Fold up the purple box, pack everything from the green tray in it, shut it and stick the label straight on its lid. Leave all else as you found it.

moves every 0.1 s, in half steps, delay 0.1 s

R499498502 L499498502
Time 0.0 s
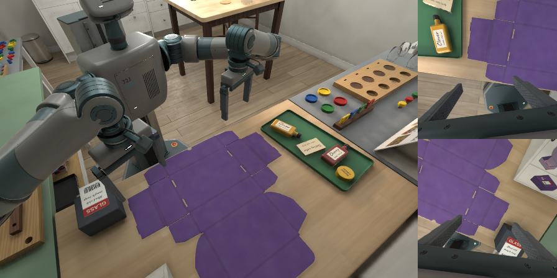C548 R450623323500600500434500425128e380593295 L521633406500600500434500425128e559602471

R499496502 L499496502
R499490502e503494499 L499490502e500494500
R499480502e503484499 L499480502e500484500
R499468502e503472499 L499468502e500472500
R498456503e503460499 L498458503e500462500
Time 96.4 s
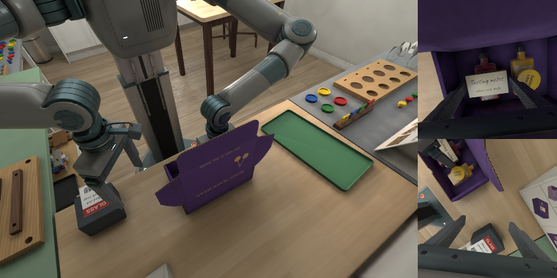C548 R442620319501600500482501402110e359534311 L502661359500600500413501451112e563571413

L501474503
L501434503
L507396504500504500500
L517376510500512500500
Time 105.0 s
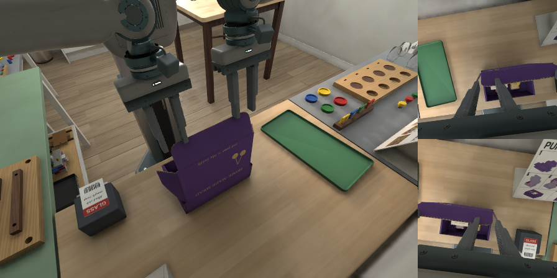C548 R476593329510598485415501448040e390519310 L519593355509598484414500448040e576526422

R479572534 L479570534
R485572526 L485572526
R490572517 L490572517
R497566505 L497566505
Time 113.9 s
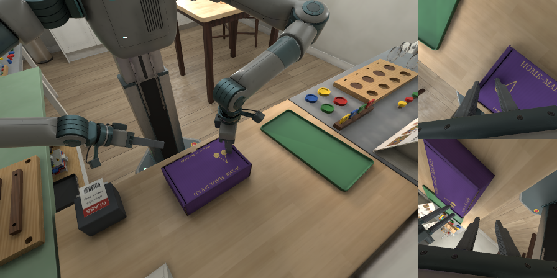C548 R448640370568565535430542558040e329563328 L513648372504599517479517404039e570561417

R466500505569570490500e442494542 L502464489491546507500
R475502503554554493500e479480511 L504466486491542507500e509470501
R484500504541540494500e501476491 L506476487492534505500
R487500506534532495500 L507482485495528504500
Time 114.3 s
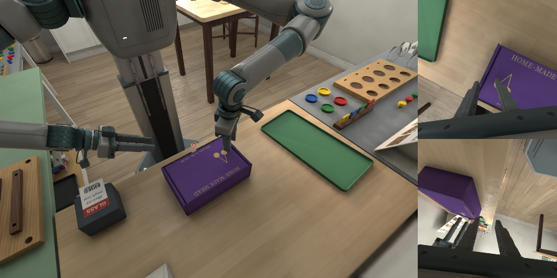C548 R443640370583549528459517590040e317563336 L513644370504599512458513410040e572557418

R489498507532528494500 L507486485495526504500
R483500509536532494500 L507484481495530504500
R474500508555544491500 L511480467492542505500
R467502508573558488500 L514476453489556507500
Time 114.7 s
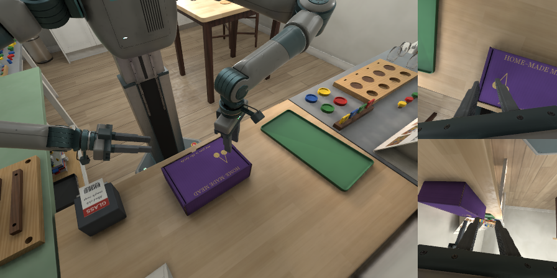C548 R441640371588541522475501597040e316561336 L514642367504600509444509417040e572555418

R459504506587566483500 L517474440486566508500
R455506505592570479500 L516476442486564508500
R450506502594570475500 L513484459490548505500
R443506498594570472500 L507490476
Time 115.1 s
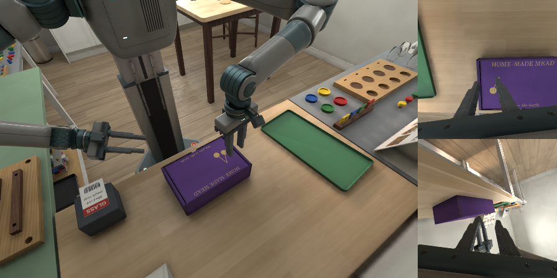C548 R435641371596527506506459591040e314565340 L517638358501600502421502439040e573552418

R436506494592570471500
R427504489589572469500
R418506481583572471500
R407506472575574473500
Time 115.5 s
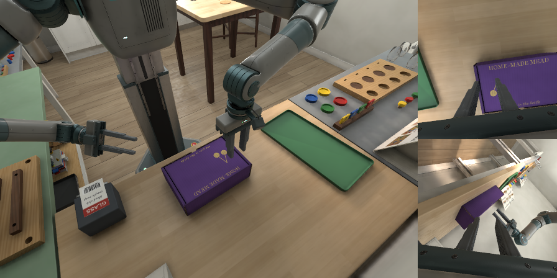C548 R425642370597515480524420555040e313573344 L517637356500600500416500446040e573551418

R397506461565574478500
R390506455558574481500
R386504450551572484500
R385506447548572482500
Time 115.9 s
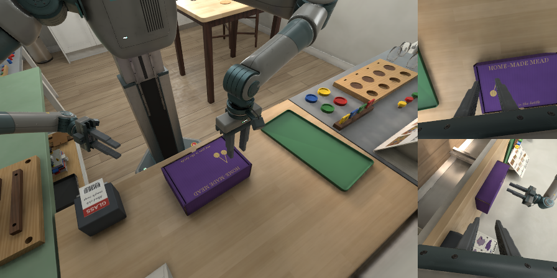C548 R410643365585517450526404513040e309577350 L517637356500600500416500446040e573551418

R385506443542574481500
R395510437533572480500
R420516424519562488500
R449520422507546500500
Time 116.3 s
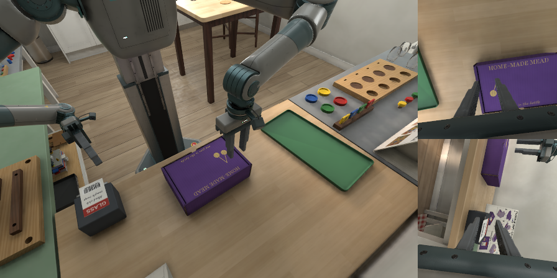C548 R393644356564523426515403483040e306577355 L517637356500600500416500446040e573551418

R474516438500528504500
hold
hold
L500498504
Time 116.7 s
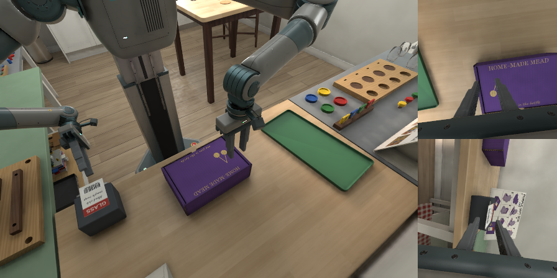C548 R388647347551524418513403479040e306579355 L517637356500600500416500446040e573551418

R502496501500502500500
hold
hold
R501498503
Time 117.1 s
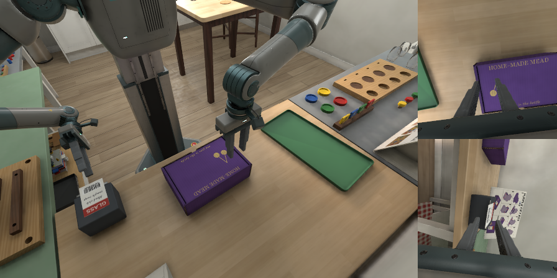C548 R388647346550525417513403479040e306579355 L517637356500600500416500446040e573551418

hold
L502498504
R502498504
R502498504
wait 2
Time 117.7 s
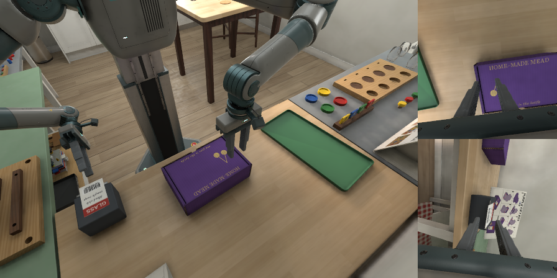C548 R388647346550525417513403479040e307579355 L517637357500600500416500446040e573551418

R519508476
R536516452e521504477
R546518435e526504472
R544514435e524500472
R530508455
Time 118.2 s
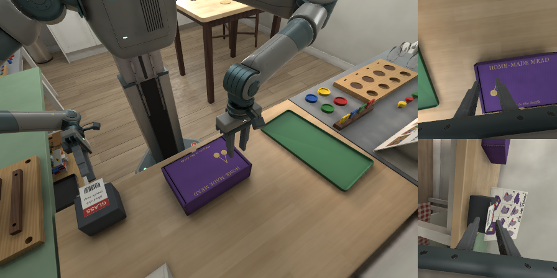C548 R392649341550524417513403479040e309580353 L517637357500600500416500446040e573551418

R517502475
hold
hold
hold
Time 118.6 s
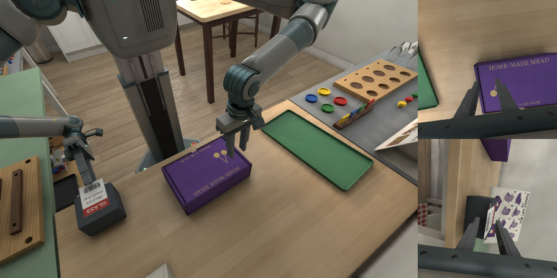C548 R395650335550524417513403479040e310580351 L517637356500600500416500446040e573551418

hold
R501498503500500500460
hold
hold
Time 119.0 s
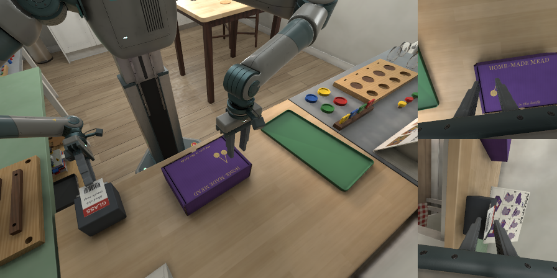C548 R395650335550525417513403479017e310580351 L517637356500600500416500446040e573551418

hold
R496478511
R487432525
R497392528
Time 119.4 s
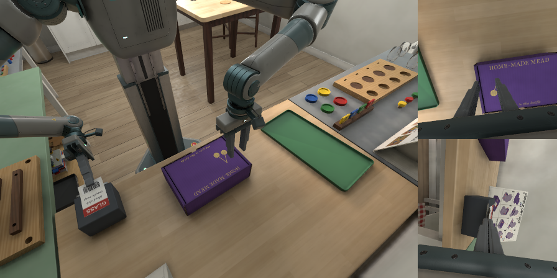C548 R395648335550523417512403480000e310579351 L517638356500600500416500446040e573551418

R523372521503500502500
R567394494503498502500e504470481
R612430462503498502500e541510459
R641464440505498503500e575540442
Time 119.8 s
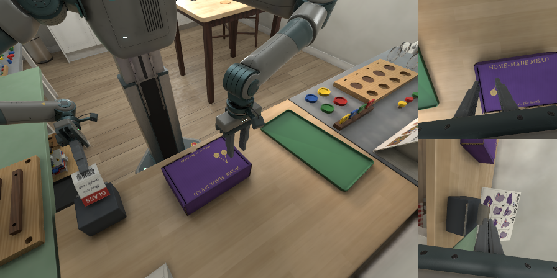C548 R399632337550526417514404477000e306571351 L517637357500600500416500446040e573551418

R655484428505498503500e599554433
R661492426507498504500e611554429
R661494426507498504500e620548428
R663494428507498504500e629542428
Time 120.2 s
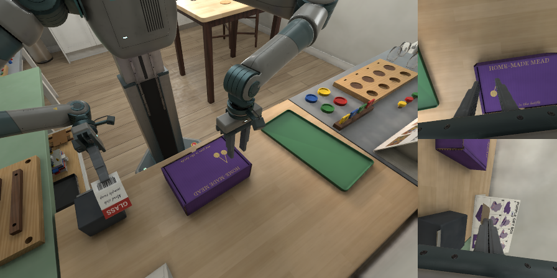C548 R422629325550530419515404475000e318578342 L517637356500600500416500446040e573551418

R665496431507498504500e637536431
R666496457507496504500e647538439
R662496502509496505500e659552453
R649496555509498505500e667570475
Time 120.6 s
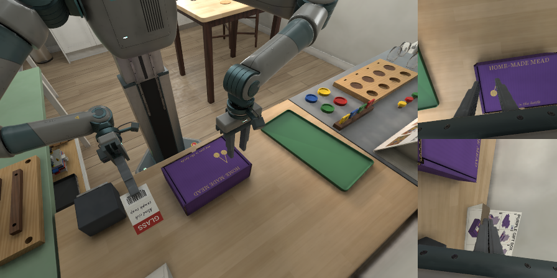C548 R447629315550533420518406472000e338585332 L517637356500600500416500446040e573551418

R630496602508498507500e674586498
R614496632506498506500e675594519
R604496649506498506500
R601498654507498504500e658618579
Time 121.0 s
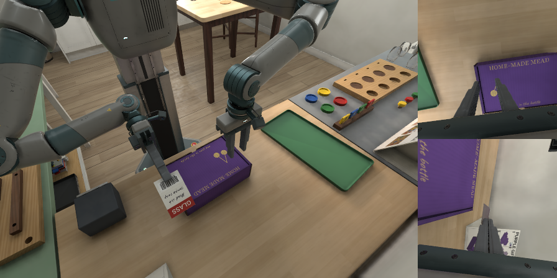C548 R467629329550538422521407468000e364596329 L517637357500600500416500446040e573551418

R601498654507498504500e638640623
R583498629e601628631
R552496588503500502500e561588600
hold
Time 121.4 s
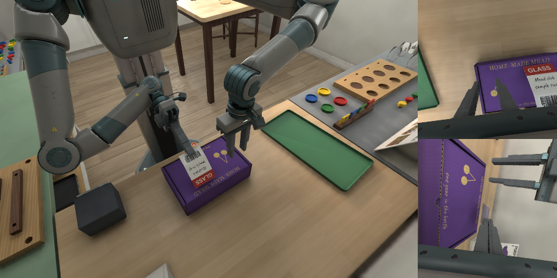C548 R482629351550542424523409465000e386616344 L518637357500600500416500446040e573551418

R507498516
hold
hold
hold
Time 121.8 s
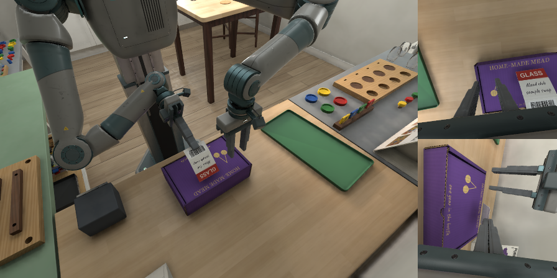C548 R484629354550542424524409465000e390621351 L517637357500600500416500446040e573551418

R496522502e477514514
R493544503e460526532 L494498499
R490566508 L466500482
R488570512 L434504463
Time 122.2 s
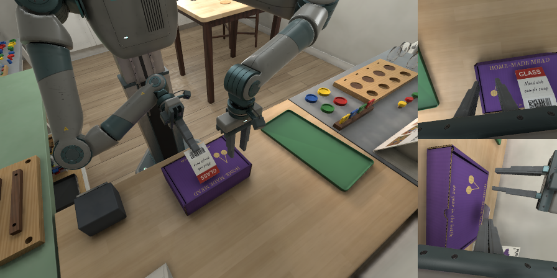C548 R484632354550542424524409465000e388623352 L517637357500600500416500446040e573551418

R488568516 L406512443
R488560516 L391518432
R491542511 L393526433
L403532439
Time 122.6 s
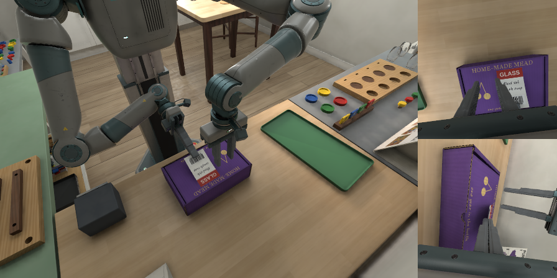C548 R483643356550542424523409465000e382626358 L504639348500600500416500446040e565553408

R497508505 L426538456
L452542471
L475544487
L489540496
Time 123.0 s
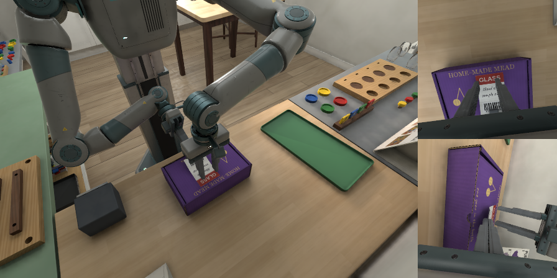C548 R482645356550542424523409465000e381627359 L493645341500600501416501446040e553558398

L496528500
hold
hold
hold
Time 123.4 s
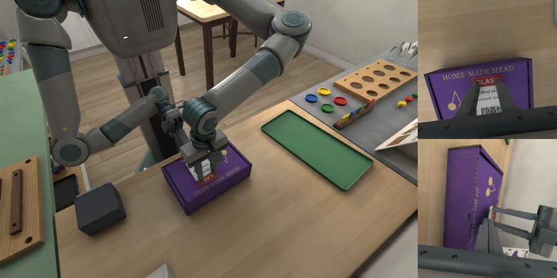C548 R482645356550542424523409465000e381627359 L492649341500600500416500446039e552560398

hold
R498498503500500500514
hold
hold
hold
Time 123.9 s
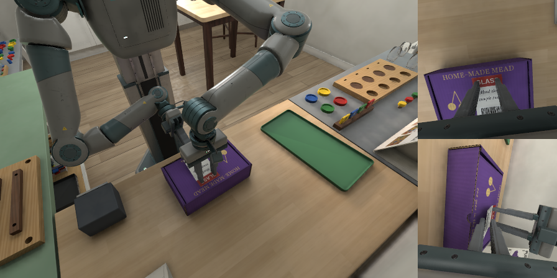C548 R482645356550542424523409465014e380627359 L492649341500600500416500446040e552561398

R496496507
R489492519
R479486532500496500500e476514525
R470482545500488500500e457514528
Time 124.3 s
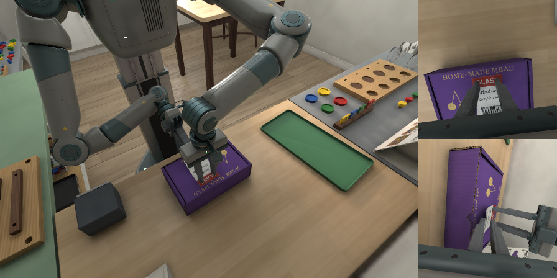C548 R482644357550542424523409465014e380627359 L492649341500600500416500446040e552561398

R454476530500484500500
R427470498500486500500
R409466457500490500500
R403466425500492500500e371422427
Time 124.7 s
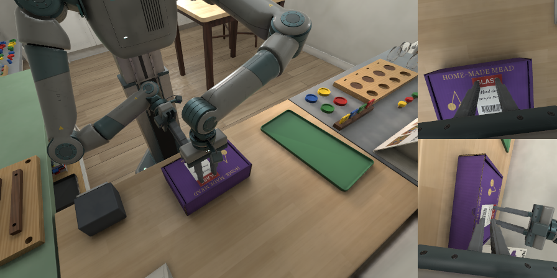C548 R476641362554542428526409466014e372628361 L492649341500600499416500446040e551561398

R405468406e369402419 L500496504
R413470392500494500500 L500474504
R419472386 L489462519
R420472384500494500500 L474462543
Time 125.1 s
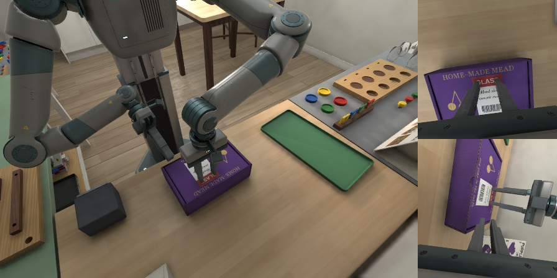C548 R461637349557543430527410467014e352615351 L492649341500600500416500446040e552560398

R421472387 L466486557
R422472385498494499500e379358460 L470518550
R435476402 L482536534
R456484434 L492536516
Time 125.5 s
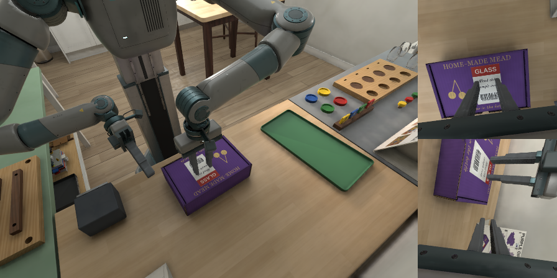C548 R449633332559543432528410468014e333596343 L488645347501600500416500446040e553559398

L498526508
hold
L500496504
L499472506
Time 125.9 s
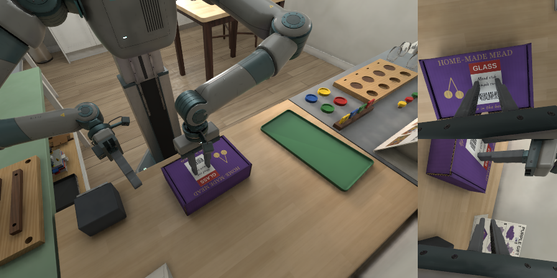C548 R443631323560542432528409468014e325586341 L487649348500600499416500446040e553561399

L489460522
L474462543e507478500
L467486555e499492497
L470518550e496512500
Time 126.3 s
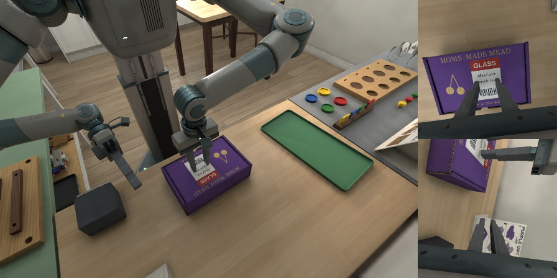C548 R443631323560542432528409468014e325586341 L486645350500600500416500446040e553559399

L481534531
L491536515
R502498501 L498526508
hold
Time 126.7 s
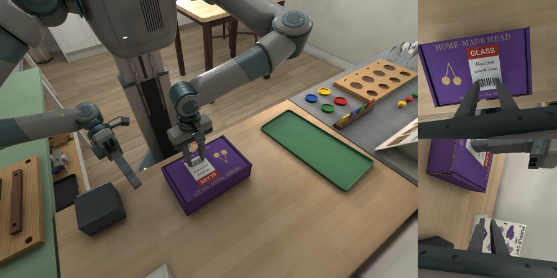C548 R443631323560542432528409468014e325586341 L482648356501600500416500446040e553561399

L500492504
L500468504
L500456504
L502458501
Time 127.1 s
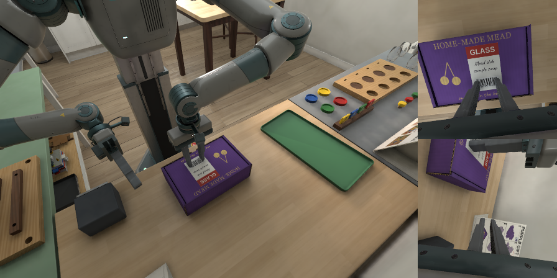C548 R443631323560542432528409468014e325586341 L482649357500600500416500446040e553561399

hold
hold
hold
hold
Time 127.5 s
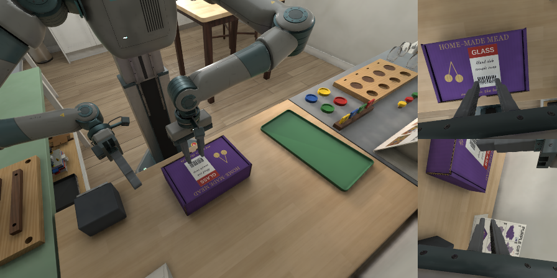C548 R443631323560542432528409468014e325586341 L482644357500600500416500446040e553558398

R501498503500500500540 L521464512500500500540
R501498503500500500540 L545432527
R501498503500500500540 L578422545
R502498504500500500525 L603432562
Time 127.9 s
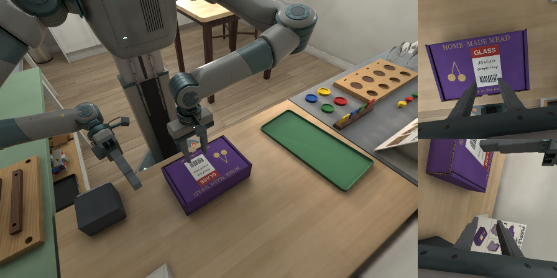C548 R443631323560542432528409468055e325586341 L484640357501600500416500446069e556556400

L623450572
L631458574
L632462575
R499498502 L632462575
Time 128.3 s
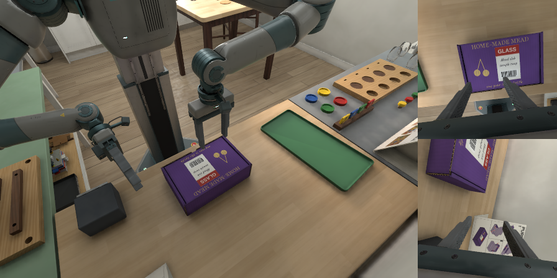C548 R444631323560542432528409468080e325586341 L501631367500600500416500446080e570549414

L632462575
L626464574e568462632
L593474556
L555484533
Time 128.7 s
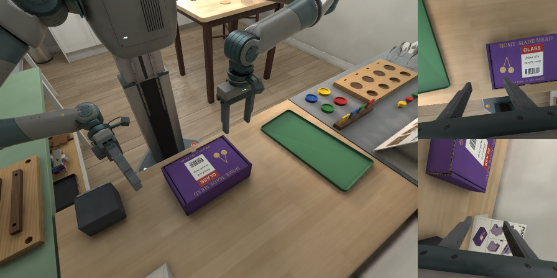C548 R443631323560542432528409468080e325585341 L521625377500600500416500446080e583544434

L521492515
hold
hold
hold
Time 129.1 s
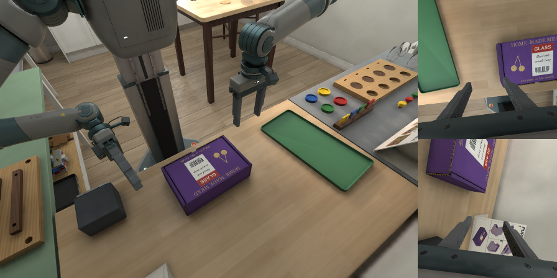C548 R443631323560542432528409468080e325585341 L528624381500600500416500446080e586541441

hold
hold
hold
hold
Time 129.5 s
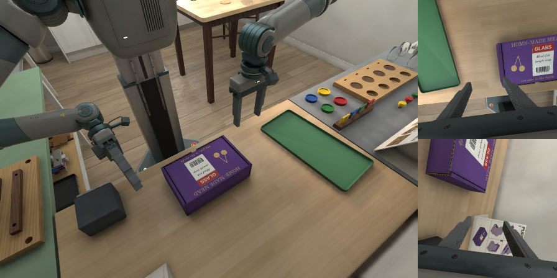C548 R443631323560542432528409468080e325585341 L528623381500600500416500446080e586541441

hold
hold
hold
hold
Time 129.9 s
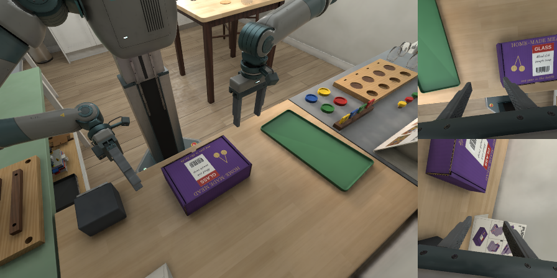C548 R443631323560542432528409468080e325585341 L528624381500600500416500446080e586541441

hold
hold
hold
hold
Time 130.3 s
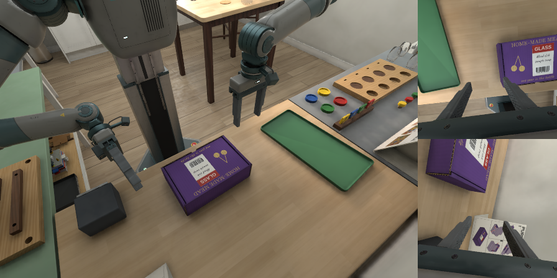C548 R443631323560542432528409468080e325585341 L528624381500600500416500446080e586541441

done
